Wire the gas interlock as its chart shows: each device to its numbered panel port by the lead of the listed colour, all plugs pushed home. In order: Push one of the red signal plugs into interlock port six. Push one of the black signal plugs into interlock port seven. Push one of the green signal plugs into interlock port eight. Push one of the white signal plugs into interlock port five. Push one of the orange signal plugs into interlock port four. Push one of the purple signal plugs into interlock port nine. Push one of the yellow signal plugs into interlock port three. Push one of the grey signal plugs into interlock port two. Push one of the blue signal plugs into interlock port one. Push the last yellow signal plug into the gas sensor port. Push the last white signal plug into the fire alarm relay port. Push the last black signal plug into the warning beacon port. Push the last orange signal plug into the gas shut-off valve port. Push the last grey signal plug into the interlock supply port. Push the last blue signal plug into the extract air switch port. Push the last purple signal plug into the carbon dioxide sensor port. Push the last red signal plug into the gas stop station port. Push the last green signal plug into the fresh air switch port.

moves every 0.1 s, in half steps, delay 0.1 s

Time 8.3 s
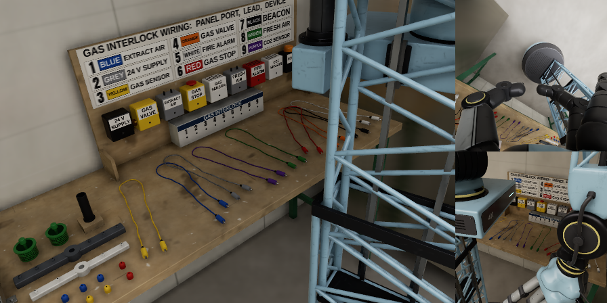C531 R682614464490599495486493401019t500477658i530624657m500520660r470624657e676431461

R499500506498498500500 B546503562
B548503564
B547503562
B542502555
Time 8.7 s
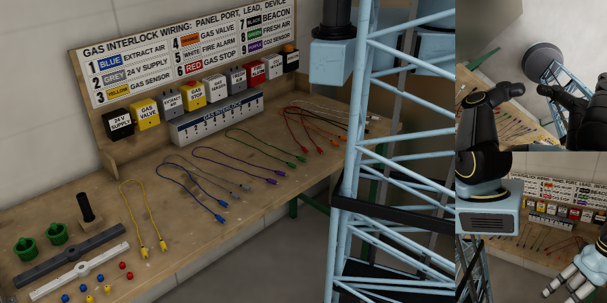C531 R681614495491599492504493400019t500477658i530624657m500520660r470624657e675431491

B534501544
R500500496 B522501530
B510500515
R501498494 B502500507
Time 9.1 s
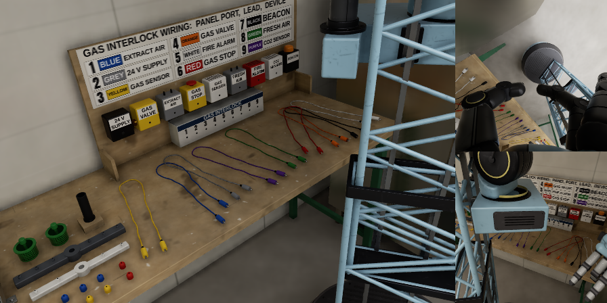C531 R677615519492599491518492402019t500477658i530624657m500520660r470624657e671431514

B500500510
B500500520
R498502504 B500500529
B499500537
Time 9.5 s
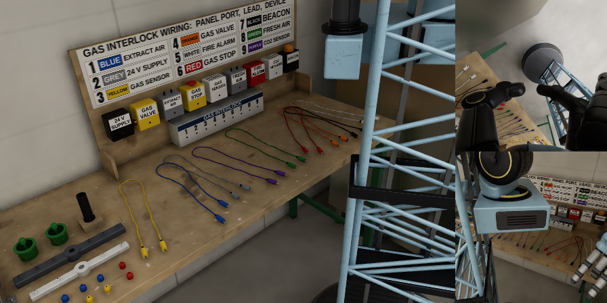C531 R675614521493599491521493403019t500477658i530624657m500520660r470624657e669431516

B499500545
B500500552
B500500558
R498500502 B500500563
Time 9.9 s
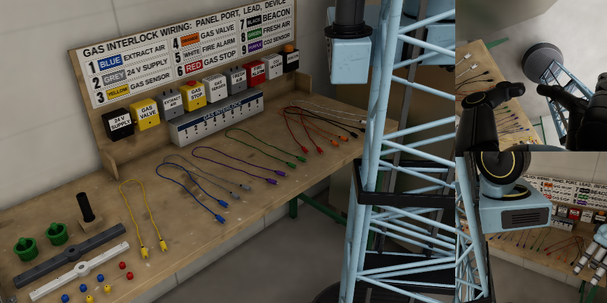C531 R662615530494599490535493407019t500477658i530624657m500520660r470624657e656431525

B500500569
B500500573
B500500576
B500500578
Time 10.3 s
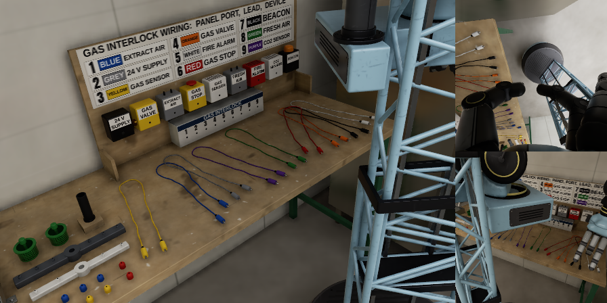C531 R646615538496599489551493414019t500477658i530624657m500520660r470624657e642431532

B500500580
B500500581
B500500580
B500500578
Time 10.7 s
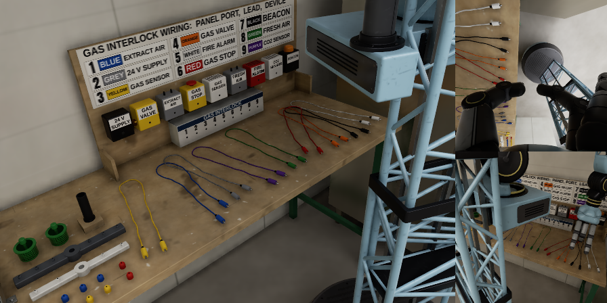C531 R622615544499599488570492429019t500477658i530624657m500520660r470624657e620431537

B500500576
B500500572
B500500568
B500500563
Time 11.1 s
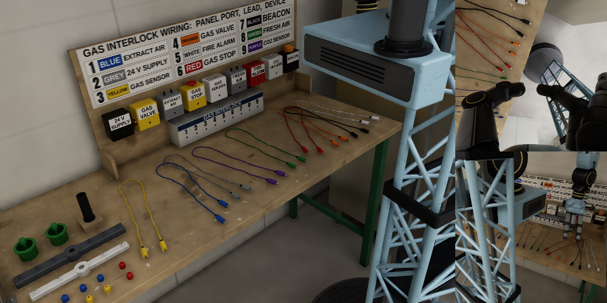C531 R599615544501599488584492446019t500477658i530624657m500520660r470624657e599431537

B500500558
B500500551
B500500544
B500500536
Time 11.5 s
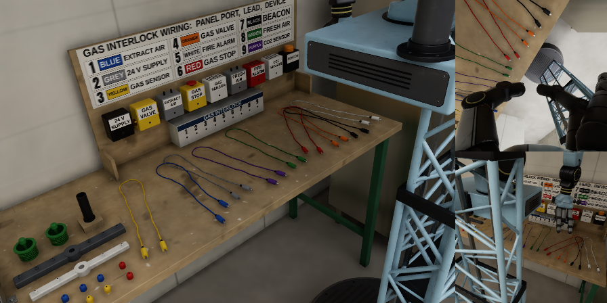C531 R580615541504599489592492463019t500477658i530624657m500520660r470624657e580431533

R502500500 B500500528
B500500519
B500500511
R502500502
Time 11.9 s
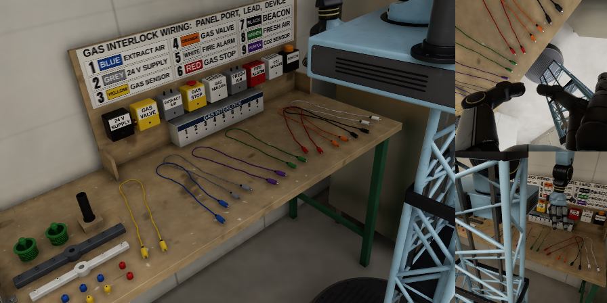C531 R573615538504599489595492469019t500477658i530624657m500520660r470624657e575431531

hold
hold
hold
R495516505500494500500
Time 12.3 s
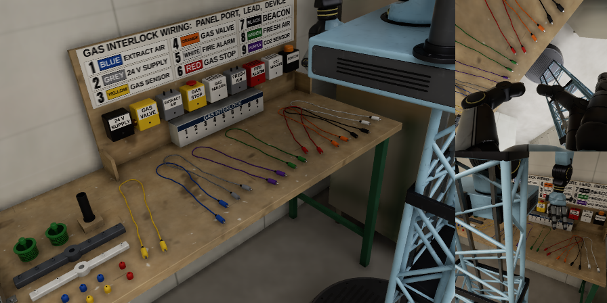C531 R573615538504599489595493470019t500477658i530624657m500520660r470624657e574431531

R487536510500486500500
R480558515500478500500
R476572517500472500500
R474588519500468500500
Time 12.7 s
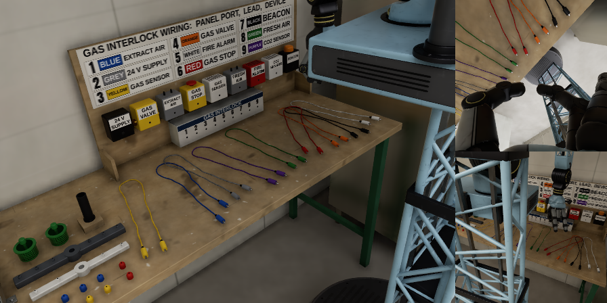C531 R571621540505599489597493479019t500477658i530624657m500520660r470624657e570437537

R472600520502466500500
R474608519502464500500
R474608517502464502500
R478600515502470502500
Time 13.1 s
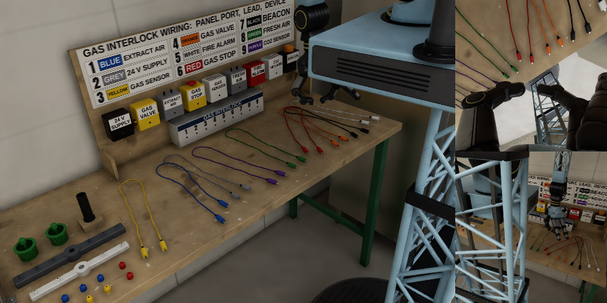C531 R565642544508599491600492503019t500477658i530624657m500520660r470624657e556457549

R483586512502476500500
R487568510502480500500
R491550505502486500500
R496526502502492500500
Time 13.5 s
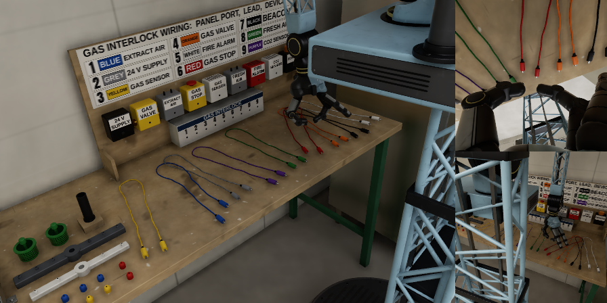C531 R561661547509599492597493523019t500477658i530624657m500520660r470624657e546476555

R498508502
hold
hold
R494514503
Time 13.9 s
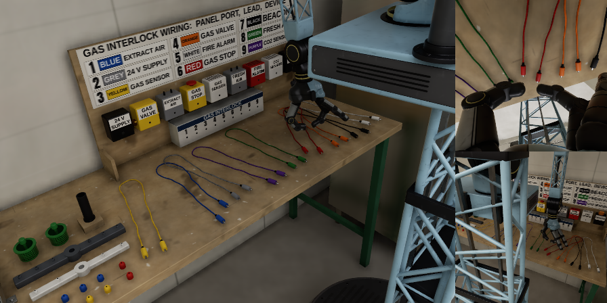C531 R560664547510599494596492526019t500477658i530624657m500520660r470624657e544480556

R485532508500500502500
R477552511
R475564513
R479570509500498500500
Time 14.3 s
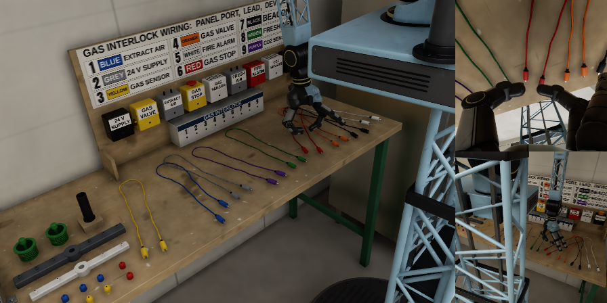C531 R558671549509599494596493526019t500477658i530624657m500520660r470624657e542486557

R483566506
R490552503
R496536502
R500520500
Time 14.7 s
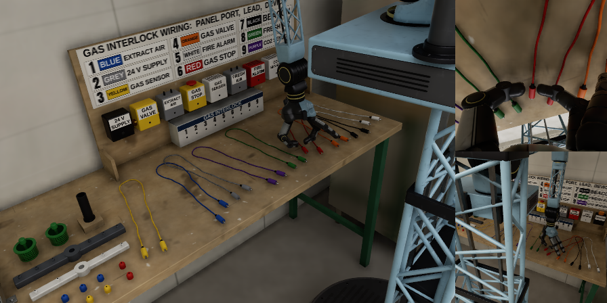C531 R554684550509599493596493527019t500477658i530624657m500520660r470624657e539500559

R500510500
hold
hold
hold
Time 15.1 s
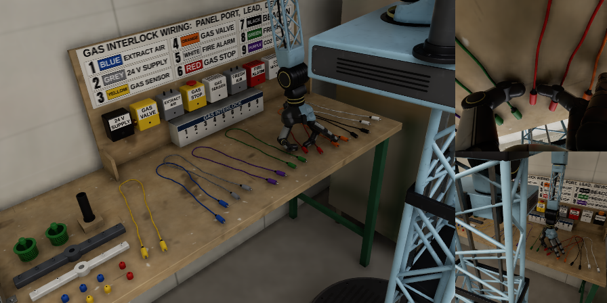C531 R554687551509599494596493527019t500478657i530624657m500520660r470624657e538503560

R500502500
R500504500
Rt500500501
R502504500
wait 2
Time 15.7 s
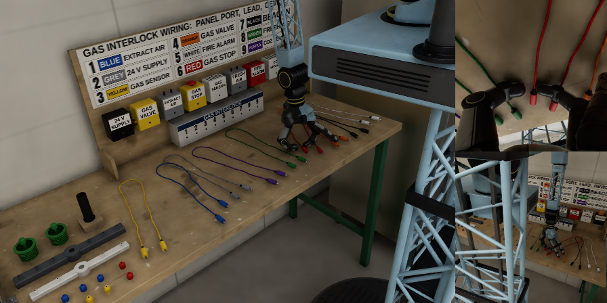C531 R554687551509599494596493527019t500478657i530624657m500520660r470624657e538503560

Rt500500502
Rt500503501m500496500
Rt500504501m500495500
R502502500m500495500
Rt500503501m500495500
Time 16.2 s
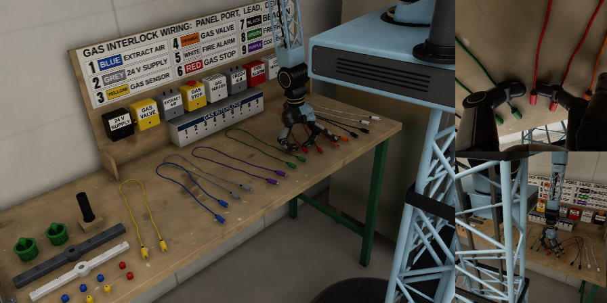C531 R554687551508599494596494527015t500480657i530624657m500518660r470624657e539503560

Rt500503501m500495500
Rt500503500m500495500
Rt500504500m500495500
Rt500504500m500495500
